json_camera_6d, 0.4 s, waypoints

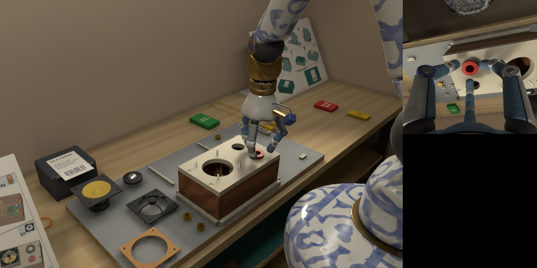R 137 34 855, 1 87 49, -100 3 -5, 44, tips 0 -30 146, 25 15 146, -26 15 147. Base. Camera 584, 0 -87 -49
{"arm": {"position": [0.137, 0.034, 0.855], "rotation": [0.057, 0.485, -0.873, -0.998, 0.035, -0.046], "gripper": 0.044, "thumb": [0.000, -0.030, 0.146], "index": [0.025, 0.015, 0.146], "middle": [-0.026, 0.015, 0.147]}, "base": [0.000, 0.000, 0.000]}

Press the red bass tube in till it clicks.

{"arm": {"position": [0.137, 0.032, 0.854], "rotation": [0.058, 0.472, -0.880, -0.998, 0.032, -0.049], "gripper": 0.033, "thumb": [0.000, -0.023, 0.146], "index": [0.018, 0.011, 0.146], "middle": [-0.019, 0.011, 0.147]}, "base": [0.000, 0.001, 0.001]}
